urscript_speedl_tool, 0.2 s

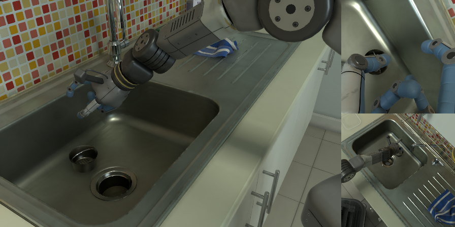R -194 383 618, -71 67 19, 26 0 97, 33, tips 0 -23 123, 48 0 123, 0 23 124, 17 0 79. Camera 1253, -1 54 84, 100 1 0

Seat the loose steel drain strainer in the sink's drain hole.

speedl(in_tool([-0.015, -0.001, 0.017, 0.00, 0.00, 0.00]), a=5)
rq_move(188)
set_thumb([0.000, 0.000, 0.000])
set_index([0.000, 0.000, 0.000])
set_middle([0.000, 0.000, 0.000])
set_ring([0.000, 0.000, 0.000])
